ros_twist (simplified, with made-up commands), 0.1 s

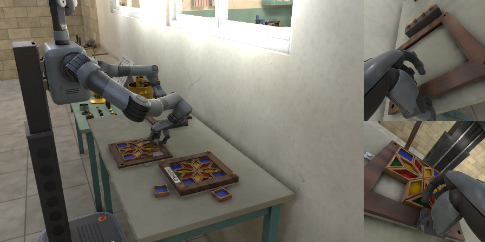R 397 -227 845, -19 4 -98, -94 28 20, 3, tips 17 33 107, 25 60 109, 6 45 64, -13 42 58. L 628 294 847, 1 -2 -100, -14 99 -2, 28, tips 17 -16 108, 27 -77 109, 6 -44 75, -13 -40 67. Base. Camera -137 -1606 1547, 41 84 -37, 90 -44 -2

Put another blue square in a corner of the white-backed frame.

right_twist: {linear: {x: -0.021, y: -0.058, z: 0.129}, angular: {x: -0.04, y: -0.02, z: -0.24}}
right_gripper: {position: 0.004}
right_thumb: {thumb_x: 0.000, thumb_y: 0.000, thumb_z: 0.000}
right_index: {index_x: 0.000, index_y: 0.000, index_z: 0.000}
right_middle: {middle_x: 0.000, middle_y: -0.002, middle_z: 0.023}
right_ring: {ring_x: 0.000, ring_y: -0.007, ring_z: 0.021}
left_twist: {linear: {x: 0.000, y: 0.000, z: 0.000}, angular: {x: 0.00, y: 0.00, z: 0.00}}
left_gripper: {position: 0.027}
left_thumb: {thumb_x: 0.000, thumb_y: 0.000, thumb_z: 0.000}
left_index: {index_x: 0.000, index_y: 0.000, index_z: 0.000}
left_middle: {middle_x: 0.000, middle_y: 0.000, middle_z: 0.000}
left_ring: {ring_x: 0.000, ring_y: 0.000, ring_z: 0.000}
cmd_vel: {linear: {x: 0.000, y: 0.000}, angular: {z: 0.00}}
